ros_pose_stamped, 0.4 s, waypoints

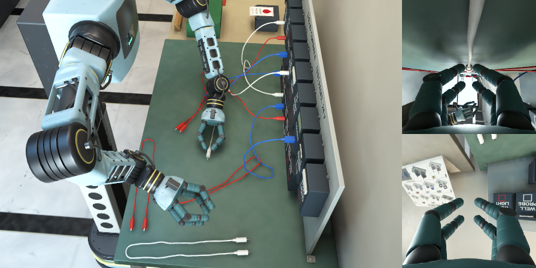R 351 -421 227, 87 -31 -38, 34 94 0, 18, tips 19 -17 131, 19 17 131, -19 17 131, -19 -17 131. L 343 -48 28, -8 -84 -53, 100 -9 0, 13, tips 19 14 131, 19 -15 131, -19 -14 131, -19 14 131. Base. Camera 385 -908 1112, -5 64 -76, 100 8 0
right_pose: {position: {x: 0.3512, y: -0.4208, z: 0.2266}, orientation: {x: 0.143, y: 0.818, z: -0.096, w: 0.549}}
right_gripper: {position: 0.0177}
right_thumb: {thumb_x: 0.0186, thumb_y: -0.0168, thumb_z: 0.1309}
right_index: {index_x: 0.0186, index_y: 0.0172, index_z: 0.1311}
right_middle: {middle_x: -0.0186, middle_y: 0.0169, middle_z: 0.1309}
right_ring: {ring_x: -0.0186, ring_y: -0.0171, ring_z: 0.1310}
left_pose: {position: {x: 0.3427, y: -0.0482, z: 0.0275}, orientation: {x: 0.645, y: 0.590, z: -0.358, w: 0.327}}
left_gripper: {position: 0.0127}
left_thumb: {thumb_x: 0.0186, thumb_y: 0.0143, thumb_z: 0.1307}
left_index: {index_x: 0.0186, index_y: -0.0146, index_z: 0.1308}
left_middle: {middle_x: -0.0186, middle_y: -0.0142, middle_z: 0.1314}
left_ring: {ring_x: -0.0186, ring_y: 0.0140, ring_z: 0.1314}
base: {forward: 0.0000, left: 0.0000, turn_left: 0.000}

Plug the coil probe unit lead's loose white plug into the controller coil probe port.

right_pose: {position: {x: 0.3521, y: -0.4208, z: 0.2263}, orientation: {x: 0.143, y: 0.818, z: -0.096, w: 0.549}}
right_gripper: {position: 0.0178}
right_thumb: {thumb_x: 0.0186, thumb_y: -0.0171, thumb_z: 0.1307}
right_index: {index_x: 0.0186, index_y: 0.0169, index_z: 0.1302}
right_middle: {middle_x: -0.0186, middle_y: 0.0167, middle_z: 0.1307}
right_ring: {ring_x: -0.0186, ring_y: -0.0169, ring_z: 0.1307}
left_pose: {position: {x: 0.3430, y: -0.0480, z: 0.0265}, orientation: {x: 0.643, y: 0.593, z: -0.355, w: 0.329}}
left_gripper: {position: 0.0000}
left_thumb: {thumb_x: 0.0184, thumb_y: 0.0079, thumb_z: 0.1313}
left_index: {index_x: 0.0186, index_y: -0.0097, index_z: 0.1319}
left_middle: {middle_x: -0.0186, middle_y: -0.0082, middle_z: 0.1314}
left_ring: {ring_x: -0.0186, ring_y: 0.0080, ring_z: 0.1314}
base: {forward: 0.0001, left: 0.0001, turn_left: 0.000}
